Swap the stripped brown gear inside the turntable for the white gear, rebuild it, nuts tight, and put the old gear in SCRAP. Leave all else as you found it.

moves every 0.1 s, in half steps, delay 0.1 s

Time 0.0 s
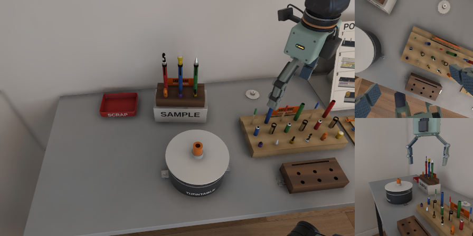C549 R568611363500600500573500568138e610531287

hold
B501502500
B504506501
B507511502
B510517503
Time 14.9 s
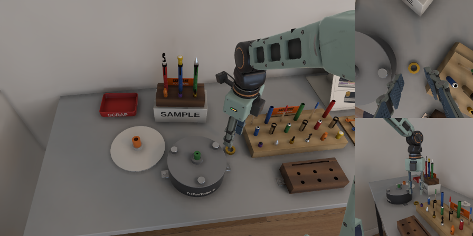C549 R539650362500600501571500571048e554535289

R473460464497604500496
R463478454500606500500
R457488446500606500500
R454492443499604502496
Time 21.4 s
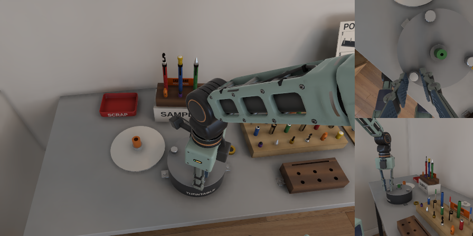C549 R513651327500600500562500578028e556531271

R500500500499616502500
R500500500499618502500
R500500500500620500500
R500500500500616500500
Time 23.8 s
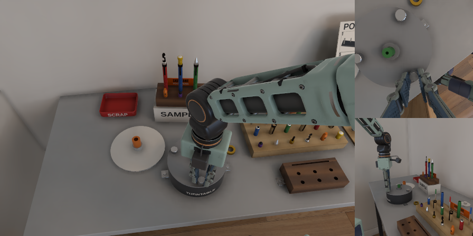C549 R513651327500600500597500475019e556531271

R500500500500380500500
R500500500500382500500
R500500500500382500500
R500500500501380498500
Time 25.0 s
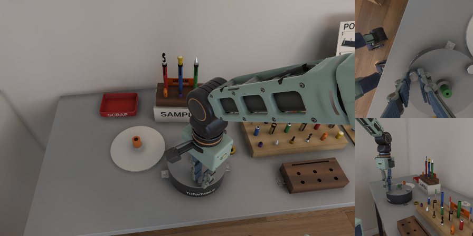C549 R513651327500600500417500556019e557531271

R500498500500390500500
R500500500500432500500
hold
R500500500500496500500
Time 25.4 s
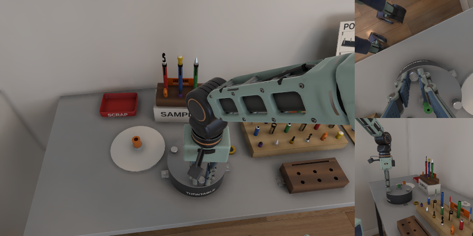C549 R513651327500600500400500507019e556531271

hold
hold
R500500500500504500510
R500500500500516500508
R500500500500554500500
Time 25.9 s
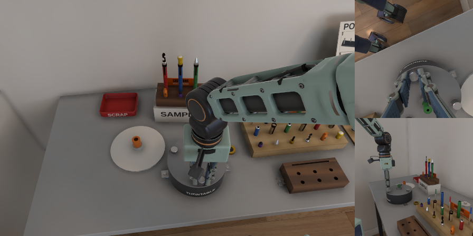C549 R513651327500600500400500507020e556531271

R500500500500594500500
R500500500500616500500
R500500500500616500500
R500500500499618502500
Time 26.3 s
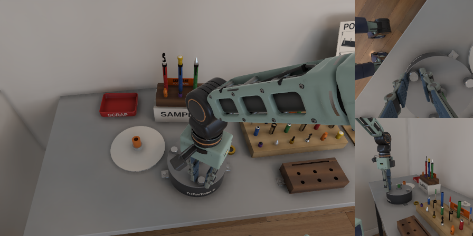C549 R513651327500600500422500563027e556531271

R500500500499620502500
R500500500500618500500
R500500500500620500500
R500500500500618500500
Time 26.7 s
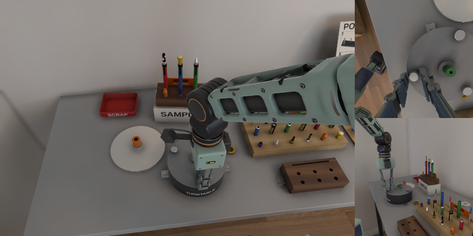C549 R513651327500600500500500600027e556531271

R500500500500616500500
R500500500499616502500
R500500500499616502500
R500500500500618500500
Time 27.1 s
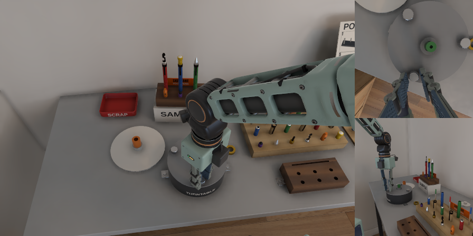C549 R513651327500600500578500563027e557531271

R500500500500616500500
R500500500499618502500
R500500500499618502500
R500500500500616500500
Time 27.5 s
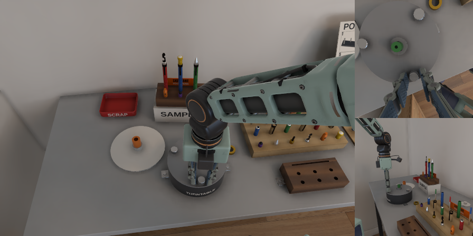C549 R513651327500600500598500479027e556531271

R500498500500616500500
R500498500499618502500
R500500500499616502500
R500500500500616500500
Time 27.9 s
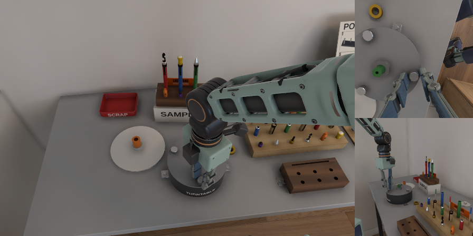C549 R513651327500600500545500411027e556531271

R500500500500610500488
R500500500500570500500
hold
R500500500500504500500
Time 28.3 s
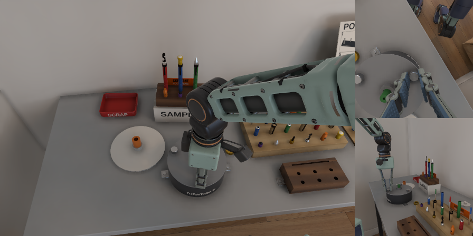C549 R513651327500600500475500403020e556531271

R500500500500492500500
R500500500500450500495
R500500500500406500500
R500500500500384500500
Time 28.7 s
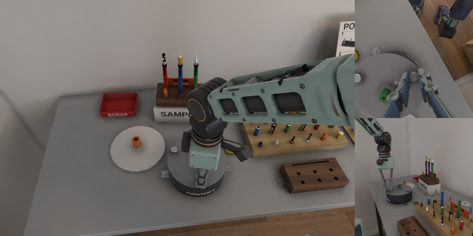C549 R513651327500600500498500400019e556531271

R500500500501382498500
R500500500501382498500
R500500500500382500500
R500500500500382500500
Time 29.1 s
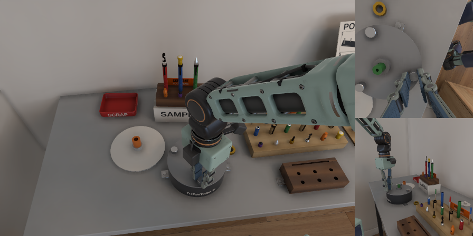C549 R513651327500600500569500428019e556531271

R500500500500382500500
R500500500500382500500
R500500500500384500500
R500500500500380500500
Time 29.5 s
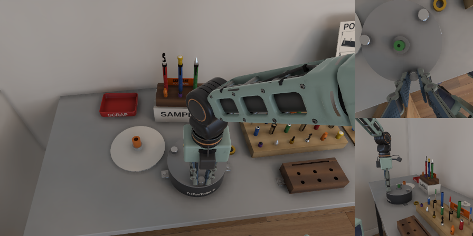C549 R513651327500600500598500520019e557531271

R500500500500382500500
R500500500500384500500
R500500500501384498500
R500500500501380498500
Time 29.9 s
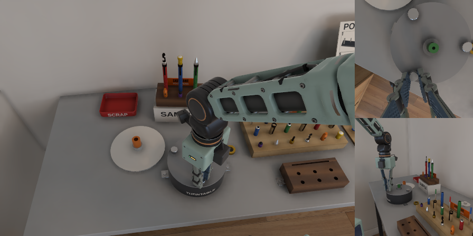C549 R513651327500600500556500583019e556531271

R500500500500380500500
R500500500500382500500
R500500500502382501500
R500500500500380500500
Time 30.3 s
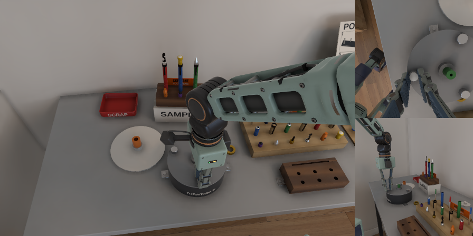C549 R513651327500600500471500596019e556531271

R500500500501382498500
R500500500503380500500
R500500500500392500510
R500500500500434500508
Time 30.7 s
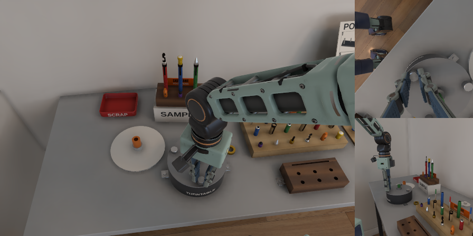C549 R513651327500600500404500526020e556531271

R499500502500490500500
R500500500500550500500
R500500500500596500500
R500500500500614500500
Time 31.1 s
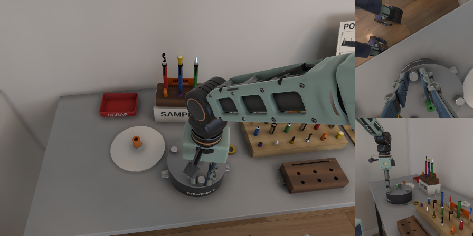C549 R513651327500600500406500535027e556531271

R500500500499616502500
R500500500499620502500
R500500500500618500500
R500500500500616500500
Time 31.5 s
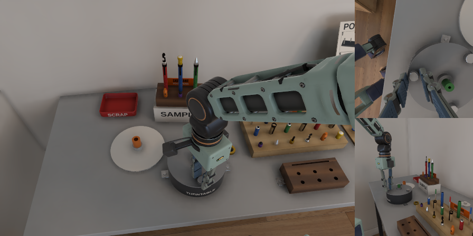C549 R513651327500600500468500595027e557531271

R500500500500616500500
R500500500500616500500
R500500500500620500500
R500500500499620502500
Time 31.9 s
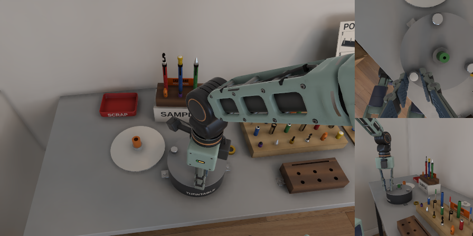C549 R512651327500600500553500585027e557531271

R500500500499616502500
R500500500500616500500
R500500500500618500500
R500500500499620502500
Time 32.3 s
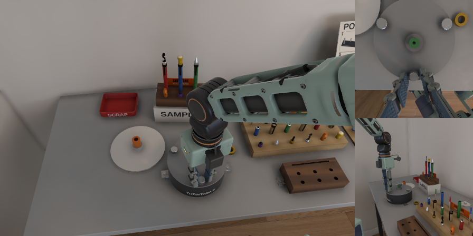C549 R513651328500600500597500524027e557531271

R500500500499620502500
R500500500500616500500
R500500500500616500500
R500500500500616500500
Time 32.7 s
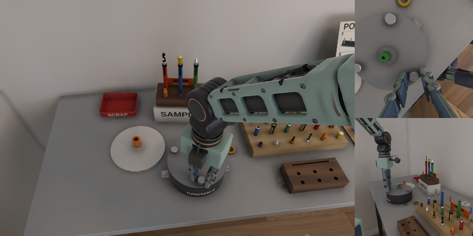C549 R513651328500600500580500439027e556531271

R500500500499616502500
R500500500499618502500
R500500500500610500500
R500500500500570500500
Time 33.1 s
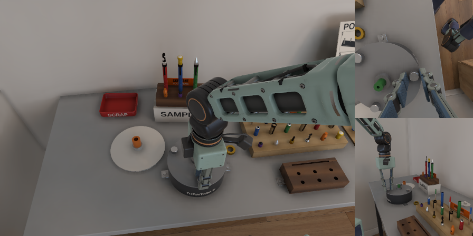C549 R513651328500600500504500400027e556531271

R500500500500524500500
hold
hold
R500500500500498500484
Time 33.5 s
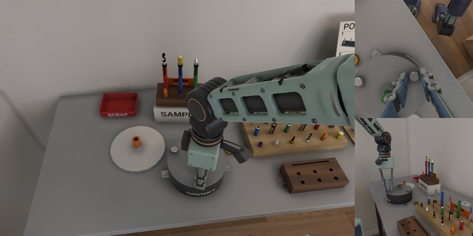C549 R513651327500600500473500404027e556531271

hold
R500500500500500500500
hold
hold
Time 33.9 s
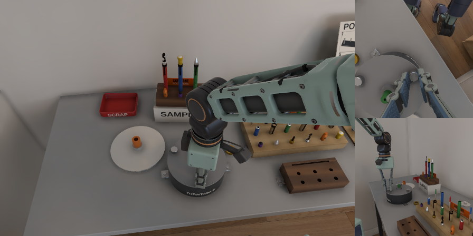C549 R513651327500600500473500404019e556531271

hold
R500500500500492500500
R500498500500452500500
R500498500500410500500
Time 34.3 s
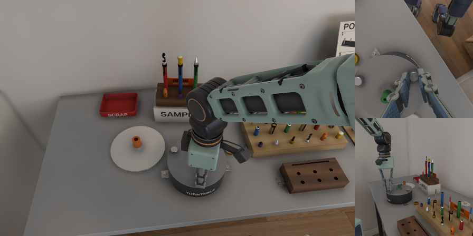C549 R513651327500600500475500403019e556531271

R500498500500390500500
R500498500500386500500
R500498500500386500500
R500498500501386498500
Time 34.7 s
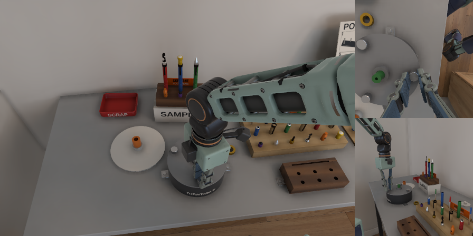C549 R513651327500600500559500419019e556531271

R500498500501388498500
R500498500500388500500
R500496500500384500500
R500496500500386500500
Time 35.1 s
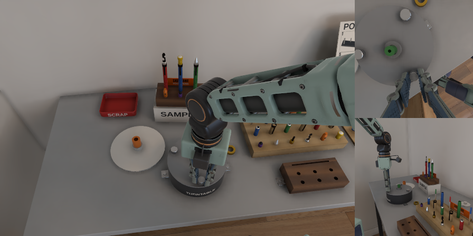C549 R513651327500600500598500481019e556531271

R500496500500386500500
R500496500500384500500
R500496500500384500500
R500496500500386500500
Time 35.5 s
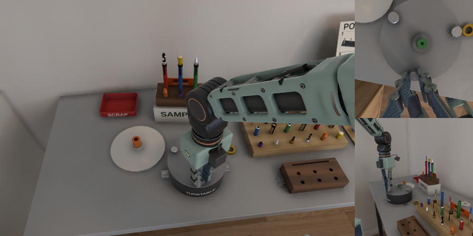C549 R513651327500600500578500562019e557531271

R500496500502384501500
R500496500502384501500
R500494500501388498500
R500494500501384498500
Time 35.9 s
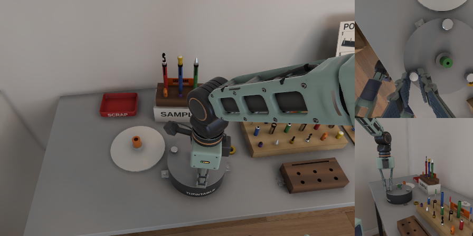C549 R513651327499600500504500600019e557531271

R500494500500386500500
R500494500502388501500
R500494500502386501500
R500494500500384500500
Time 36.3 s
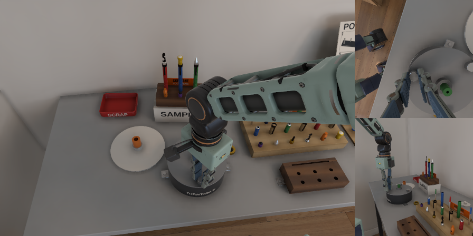C549 R513651327500600500427500568019e557531271

R500494500501386498500
R500494500502392501500
R500500500500432500500
hold
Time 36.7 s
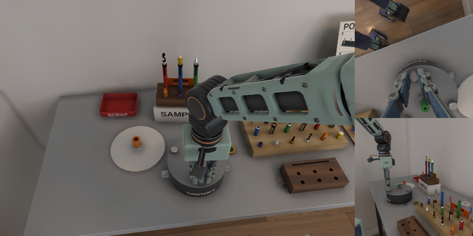C549 R512650328500600500400500491019e557530270

R500502500500496500500
hold
hold
R500478500500528500500
